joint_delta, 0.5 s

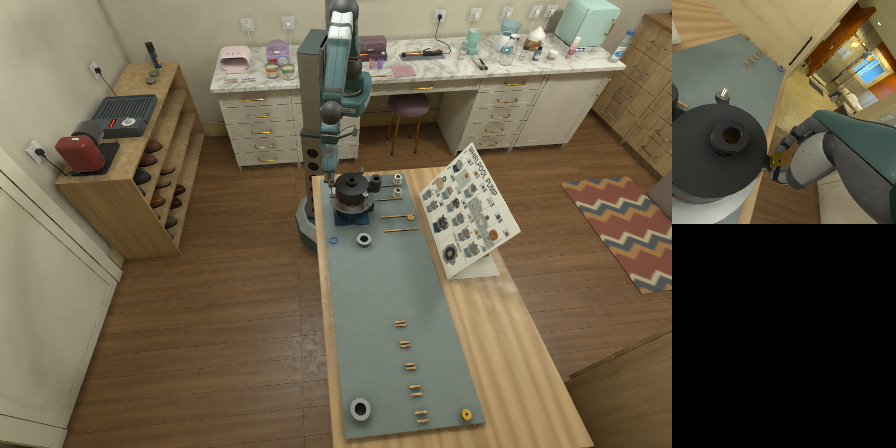R joints 87 27 104 12 0, 110 -592 1075, 0 0 -100, 6 -100 0, 9, tips 11 30 125, 20 64 126, 7 44 72. Torso joints 720. Base. Camera 317 -1447 1921, -14 61 -78, 98 21 0

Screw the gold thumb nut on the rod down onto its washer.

R500500500501500508t506494500i494505500m500500499 B500500500
